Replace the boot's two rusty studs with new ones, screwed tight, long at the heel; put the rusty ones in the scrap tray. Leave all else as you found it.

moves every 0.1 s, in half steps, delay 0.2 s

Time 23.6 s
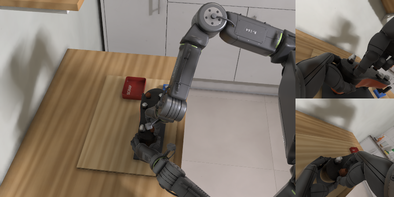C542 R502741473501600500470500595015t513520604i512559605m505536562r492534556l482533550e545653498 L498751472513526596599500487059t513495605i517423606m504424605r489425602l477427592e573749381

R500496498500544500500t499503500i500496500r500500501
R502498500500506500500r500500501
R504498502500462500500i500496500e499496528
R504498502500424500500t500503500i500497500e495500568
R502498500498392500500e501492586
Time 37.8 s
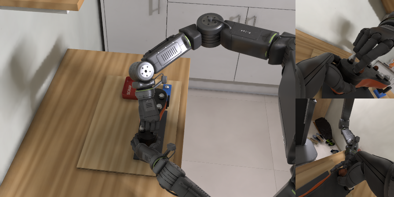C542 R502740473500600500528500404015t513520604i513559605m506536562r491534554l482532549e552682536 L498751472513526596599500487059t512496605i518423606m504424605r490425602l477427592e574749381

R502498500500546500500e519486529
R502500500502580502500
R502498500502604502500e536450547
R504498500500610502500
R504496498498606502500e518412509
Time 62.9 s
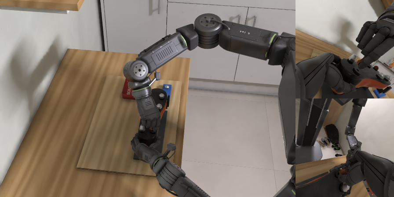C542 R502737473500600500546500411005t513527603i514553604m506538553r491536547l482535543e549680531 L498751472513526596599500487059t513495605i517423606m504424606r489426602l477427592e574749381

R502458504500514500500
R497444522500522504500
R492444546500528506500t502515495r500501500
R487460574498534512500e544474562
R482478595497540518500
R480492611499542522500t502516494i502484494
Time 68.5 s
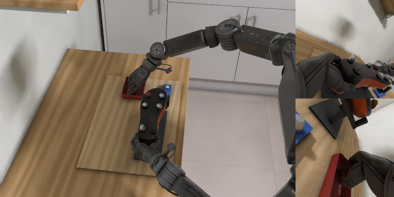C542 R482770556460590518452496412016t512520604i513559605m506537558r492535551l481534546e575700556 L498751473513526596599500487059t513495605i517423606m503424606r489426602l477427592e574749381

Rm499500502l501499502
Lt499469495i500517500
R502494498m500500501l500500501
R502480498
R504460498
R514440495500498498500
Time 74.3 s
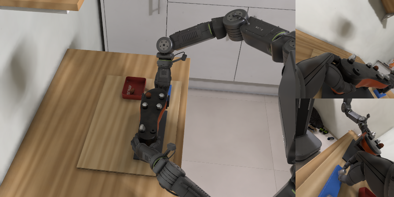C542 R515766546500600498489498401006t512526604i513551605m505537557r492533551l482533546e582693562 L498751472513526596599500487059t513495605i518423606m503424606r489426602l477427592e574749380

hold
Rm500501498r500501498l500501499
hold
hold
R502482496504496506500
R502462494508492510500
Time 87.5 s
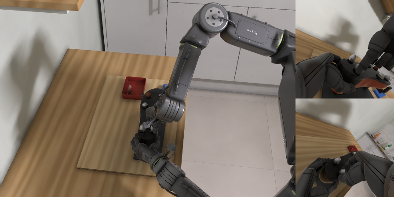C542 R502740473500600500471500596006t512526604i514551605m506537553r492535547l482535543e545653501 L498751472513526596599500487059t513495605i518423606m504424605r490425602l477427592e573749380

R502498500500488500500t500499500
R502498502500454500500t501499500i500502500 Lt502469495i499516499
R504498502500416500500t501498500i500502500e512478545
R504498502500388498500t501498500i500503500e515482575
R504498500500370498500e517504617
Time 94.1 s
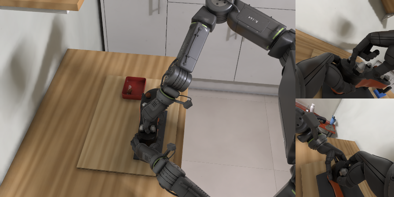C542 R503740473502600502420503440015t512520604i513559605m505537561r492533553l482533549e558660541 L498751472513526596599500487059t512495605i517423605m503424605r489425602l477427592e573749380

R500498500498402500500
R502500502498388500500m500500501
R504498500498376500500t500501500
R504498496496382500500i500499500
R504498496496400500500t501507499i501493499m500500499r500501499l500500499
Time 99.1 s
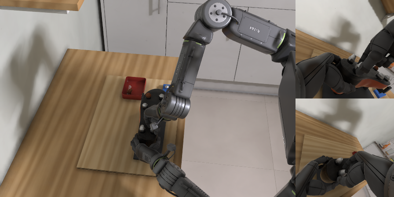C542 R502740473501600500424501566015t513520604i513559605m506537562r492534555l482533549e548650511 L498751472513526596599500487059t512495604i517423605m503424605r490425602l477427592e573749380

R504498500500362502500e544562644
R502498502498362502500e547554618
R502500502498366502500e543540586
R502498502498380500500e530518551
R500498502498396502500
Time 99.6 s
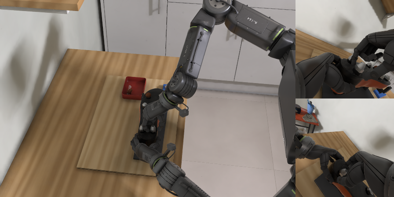C542 R502740473502600501409502459015t513520604i513558605m506537562r492534555l482533550e556660538 L498751472513526596599500487059t512495604i517423605m503424605r490425602l477427592e573749380

R496496500498408502500e507526518
R496496498498408502500e505580528
R498498498498402500500e501624528
R502498502496390500500 Lt502470495
R504498502496378500500
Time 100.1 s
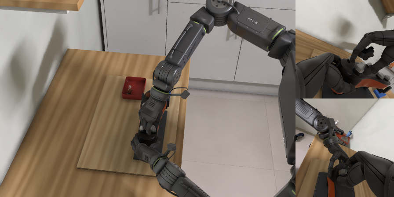C542 R502740473501600502452502413015t513520604i513558605m506537562r492534555l482533550e559671544 L498751472513526596599500487059t512495604i517423605m503424605r490425602l477427592e573749380

R504498498496372500500
R504498496496382500500t500505499i500496499e453534428
R504498496498408500500t500501500i499500500
R504498498500446502500t500504500i500497500e474496457
R502498498502488502500i500498501
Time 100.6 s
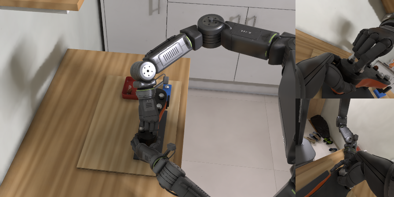C542 R502740473501600500534500406011t513523604i513557605m506537562r492534555l482533550e551684535 L498751472513526596599500487059t513495605i517423605m503424605r490426602l477427592e573749380

R502500500502532500500t500503500i500497500
R502500500502570500500t500503500i500496500e526484545
R502498502500604500500t500504499i500496499
R502498500500620502500t501511497i501490497m500500498r500500498l500500499
R502498500500620502500t503517494i503483494m500500497l500500498e536432543
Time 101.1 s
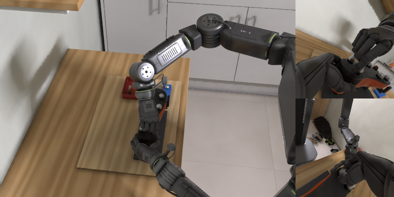C542 R502740473500600502510501401008t512525604i513554605m506537562r492534555l482533550e554681539 L498751472513526596599500487059t513495605i517423605m503424605r490426602l477427592e573749380

R502498498498612502500t502516494i503483493r500500497
R504496498498604502500t502517494i503482493m500500497l501500498e512422502
R506498498498598500500r500500498l501500498e506468502
R506498498498598500500i502483494m500500497r500500498
R502498498498608502500t503517494r500500498l500500498
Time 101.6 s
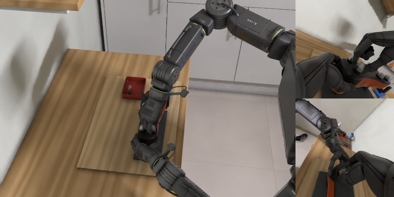C542 R502740473501600502433502425005t512527604i513552605m506537558r492533552l483533547e559667545 L498751472513526596599500487059t513495604i517423605m503424605r490426602l477427592e573749380

R500498500500622502500
R498496498500634502500i503482493m500500498r500500498l500500498e458514446
R500496498500640502500e445484416
R500496498502642502500e441444384
R502498498502642502500m500500498r500501499l500501499e446420358
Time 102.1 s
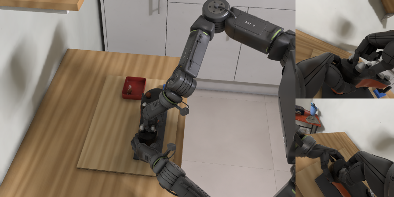C542 R502740473502600499400502505005t512527604i513553605m506537555r492533549l482533544e554670538 L498751472513526596599500487059t513495604i518423605m503424605r490426602l477427592e573749380

R502498500504642500500e456418340
R502496500504640500500e470432339
R502494500504630500500e484450353
R502496500504612500500t503515495i502485495m500501499r500501499e493470376 Lt500470495r500505500
R504496500502578500500t501507498i501493498e499482414
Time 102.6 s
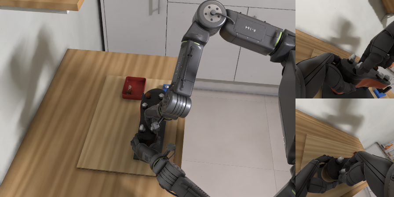C542 R502740473500600499453501588005t512527604i513552605m506537553r492534548l482534543e545655507 L498751472513526596599500487059t513495604i517423605m503424605r490426602l477427592e573749380

Rt499500500i500501500m500500501r500499500
R504496500500498498500t500499500i500501500m500499501r500499501e500498494
R504498500500460498500t500499500i500502500
R504498500500422500500t501498500i500502500
R504498500500392500500t500498500i500503500e515480565
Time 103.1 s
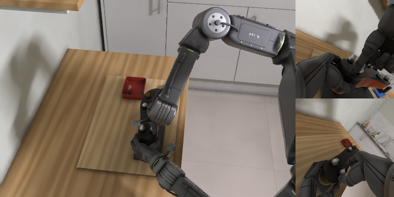C542 R502740473500600500476500597009t511524604i513554605m506537554r492534548l482534543e545652498 L498751472513526596599500487059t513495604i517423605m503424605r489426602l477427592e573749380

R504500500500372500500t500498500i500502500e516502607
R504500500500364500500t500498500e518530639
R504500500498362500500e528554657
R502498500498362500500m500500502r500500501l500500501e540566656
R502498502498362502500t501499500i500501500m500500505r500499502l500499503e548564638
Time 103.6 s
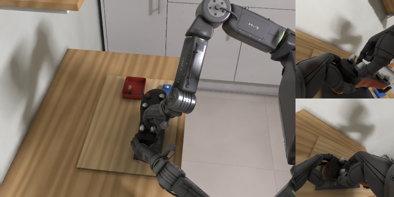C542 R502740473501600500409501541013t512522604i513557605m506537553r492534549l482534543e549653520 L498751472513526596599500487059t513495604i517423605m503424605r489425602l477427592e573749380

R502498502498362502500t501499500r500501504e548546606
R502498502498372502500i500502500m499500505r500500504l501498503e539528572
R502498502498390500500t500499500m499500504l501499502
R498498502498406502500m500499503l500499502e511504516
R496496500498412502500m500500502r500500502
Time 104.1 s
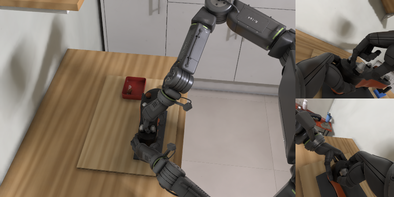C542 R503740473502600501415502447014t512521604i513559605m505536560r492534553l482532547e558661541 L498751472513526596599500487059t513495604i517423605m503424605r489426602l477427592e573749380

R496498500498410502500l500500501
R500498498498406500500l500500501
R502498500496394500500
R504498498496380500500l500500501
R504498498496380500500e460564448
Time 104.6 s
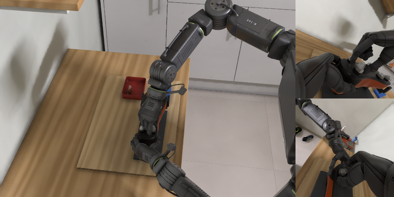C542 R502740473501600502468502405015t512520604i513559605m505536562r492534555l482532549e558673544 L498751472513526596599500487059t513495604i517423605m503424605r489425602l477427592e573749380

R504498496496396500500l500501501
R502496496498428500500
R502498498500460500500
R502498500
hold
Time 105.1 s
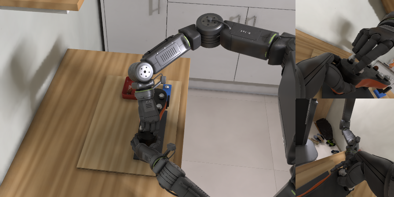C542 R502740473501600500535500406015t512520604i513559605m505536562r492534555l482533550e551682534 L498751472513526596599500487059t513495604i517423605m503424605r489425602l477427592e573749380

hold
Ri500501500
R502498500500496502500t500504500i500496500
R502498500500492502500i500496500
hold
R502500500500502500500t500503500i500496500
R502500498500526500500t500503500i500496500e507490514
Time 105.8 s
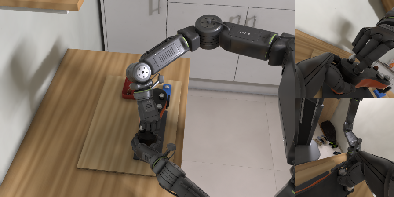C542 R502740473500600500539500408011t512523604i513556605m505536562r492534555l482533550e550683533 L498751472513526596599500487059t513495604i517423605m503424605r489425602l477427592e573749380

R504500500502556500500t500501500i500498500
R502498500502592502500t501504499i501495499
R502498502502616502500t502511496i502489496m500500498r500500498l500500498e544452560
R502498500498618502500t503518494i503482493m500500497l501500498
R504498498498610502500t502516494r500500497e521414515
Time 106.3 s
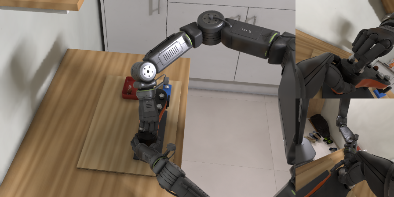C542 R502740473500600502504502400007t512526604i513554605m505536562r492534555l482533550e556678541 L498751472513526596599500487059t513495604i517423605m503424605r489425602l477427592e573749380

R504498498498600502500t502516495m500500497l501500498
R504498498498592500500r500500498e501422480
R506498498498588500500m500500497r500500498l500500498e500474492
R504498498498590500500r499500498l500500498
R500498500498604502500
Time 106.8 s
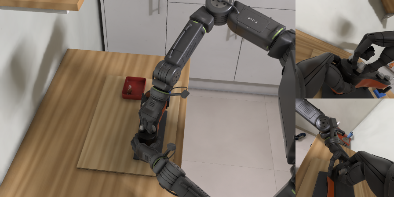C542 R502740473501600502432502426005t512527604i515552605m505536558r492533552l483533547e558662542 L498751472513526596599500487059t512495604i517423605m503424605r489425602l477427592e573749380

R498496500500622502500t504516495m500500498r500500498l500500498
R498496498500634502500e456516442
R500496498500640502500e446492410
R500498496502642502500t505517494m500501498r500501499l500501499e445458380
R502498498504642502500e452436356
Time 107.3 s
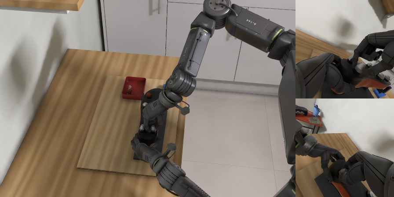C542 R502740473502600500400502501005t511527604i515552605m505537555r492533549l482533544e553666535 L498751472513526596599500487059t512495604i518423605m503424605r490425602l477427592e573749380

R502498500504642500500e464430338
R502496500504640500500e478440339
R502496500504624500500t505517494i501484494r499501499l500501499e490460359 Lt502470495r500505500
R502496498502602500500t504514495i501488495e494484396
R502496498502566500500t501506499i500495499r500501500
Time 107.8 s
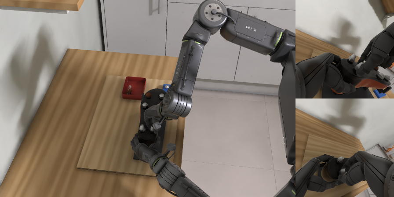C542 R502740473501600499450501587006t512526604i515552605m505537553r492534548l482534544e546653504 L498751472513526596599500487059t512495604i517423605m503424605r489425602l477427592e573749380

R502498500500530500500t499500500i501500500r501499501l500499501
R504498500500488498500t500499500i501501500
R504498500500454498500t500498500i501501500
R504498500500418500500t500498500i500502500e510480544
R504500502500388500500t500498500i500503500e513484575
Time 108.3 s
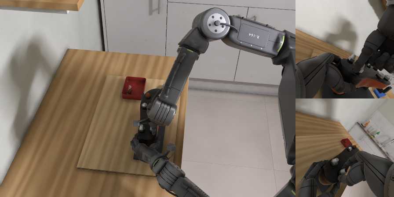C542 R502740473500600500478500598009t512524604i515554605m505537553r492534548l482534544e546651498 L498751472513526596599500487059t513495604i517423605m503424605r489426602l477427592e573749380

R504500500500370500500i500502500e515506613
R504498500498362500500i501500500e520532639
R504498498498362500500i500499500e530556657
R502498500498360500500t500498500i499500500m500499504r500500502l500500501e540562650
R502498502498360502500i498502500m500499506r499501504e547554626
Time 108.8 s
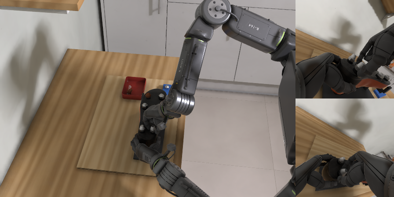C542 R502740472502600500407501537012t512522604i515556605m505537553r492534548l482534544e549653521 L498751472513526596599500487059t513495604i517423605m503424605r489426602l477427592e573749380

R502498504498362502500m500499506l501499504e548544602
R502498502498376502500i499502500m500500505r499500503e537530570
R502498502498394502500r500499503l500500503
R500498500498408502500l500500501e509506514 Lt500470495i500517500m501510500
R496496500498412502500m500500502r500500502l500500501e505548522
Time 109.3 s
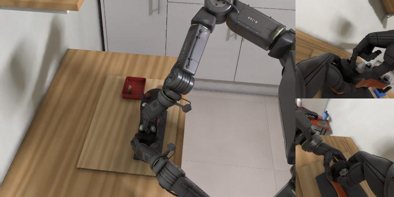C542 R502740473501600502413502451014t512521604i513558605m505536560r491534553l482533548e558661541 L498751472513526596599500487059t513495604i517423605m503424605r489426602l477427592e573749380

R498498498498410500500l500500501e503600530
R500498500498404500500
R504500502498390500500i499500500l500500501
R504498500496378500500t500501500
R504498496496382500500t501503500i500499500
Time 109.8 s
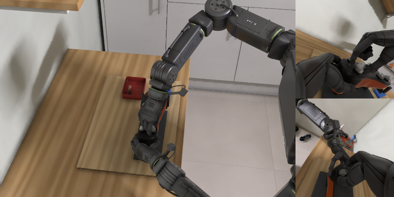C542 R502740473500600502471502404014t512521604i513558605m505536562r492534555l482533549e558676544 L498751472513526596599500487059t513495604i517423605m503424606r489425602l477427592e573749380

R504498496496400500500t501508499i501493499m500500499r500500499l501500499
R502498498498436500500t500503500i500497500m500501500r500500501l501500501
Rt500503500i500497500
R502498500502510500500t500497501i500498501m500500501r500500501l500500501
R504498500502544502500t500501500i500499500
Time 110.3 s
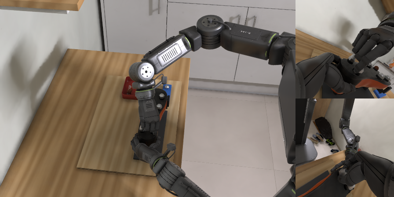C542 R502740473500600500534500406009t513525604i513555605m505537562r492534555l482533550e551685535 L498751472513526596599500487059t513495604i518423605m504424606r489425602l477427592e573749380

R502500500502582502500t501509498i501492498m500500499r500500498l500500499e532476551
R502500500502610502500t501517495i502485495m500500497l500500498
R502498500500620500500t502519493i503482493r500500497
R502498500498616502500m500500497l501500498e527426529
R504498498498608502500i502482493m500500497r500500498l501500498e514426509
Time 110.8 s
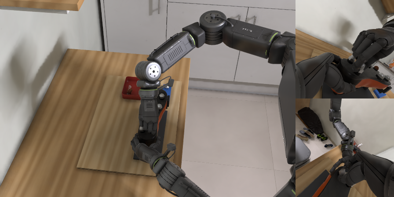C542 R502740473500600503486503401006t512527604i513553605m505537561r492534554l482533549e558679544 L498751472513526596599500487059t513495604i518423605m504423606r489425602l477427592e573749380

R506498498498604500500t502518494i502482493r500500498e506462502
R504498496498604500500m500500497r500500498l500500498
R502498498498612502500
R498498500498624504500t504517494m500500497r500500498l500500498
R498498500500636504500
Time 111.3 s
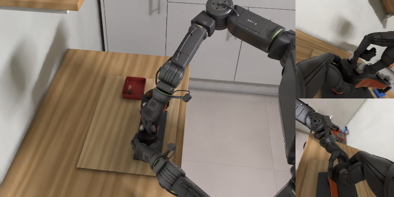C542 R502740473502600502419502441005t511527604i513553605m506537556r492534551l482533546e559671545 L498751472513526596599500487059t513495604i518423606m504424606r489425602l477427592e573749380

R500498498500640502500e443490416
R500498496502642500500t503518493m500501498r500501498l500501498e437450385
R500498498502642500500e442412358
R502498500504642500500e455402336
R502498502504642500500e471408329
